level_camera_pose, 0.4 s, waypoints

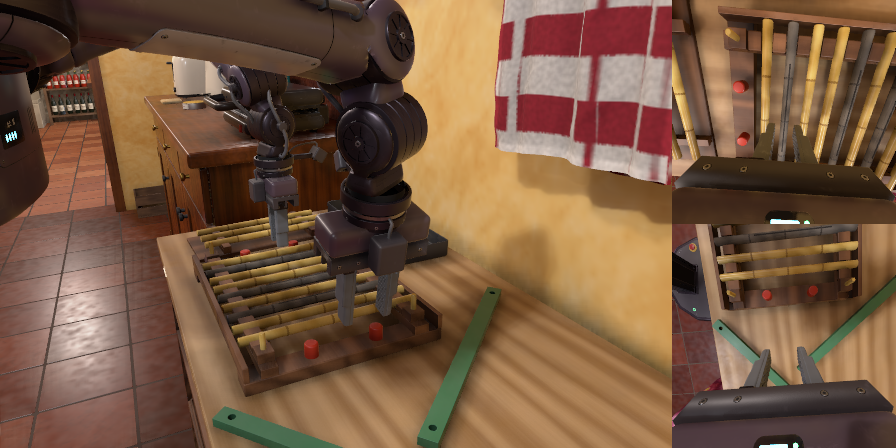R 24 287 502, -7 98 18, 92 -1 40, 37. L -115 344 866, 0 100 0, 40 0 -92, 25. Base. Camera 430, -1 35 94, 100 3 0
R506572375493598518592499540037 L471586467500600500540500408025 B500500500

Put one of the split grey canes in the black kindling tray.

L471592467
